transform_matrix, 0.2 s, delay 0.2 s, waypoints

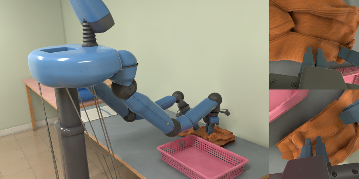R 655 -190 81, 7 23 -97, 36 90 24, 13. L 645 -91 77, 27 -43 -86, 6 -89 46, 11. Base. Camera -490 -1222 759, 51 82 -25, 84 -54 -6
right matrix: -0.930 0.361 0.065 0.655 0.366 0.901 0.233 -0.190 0.025 0.241 -0.970 0.081; gripper: 0.013
left matrix: 0.961 0.056 0.270 0.645 0.171 -0.888 -0.426 -0.091 0.216 0.456 -0.863 0.077; gripper: 0.011
base: 0.000 0.000 0.000

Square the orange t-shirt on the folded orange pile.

right matrix: -0.927 0.371 0.058 0.652 0.374 0.898 0.233 -0.189 0.034 0.238 -0.971 0.061; gripper: 0.011
left matrix: 0.963 0.060 0.262 0.646 0.175 -0.880 -0.441 -0.093 0.204 0.470 -0.858 0.064
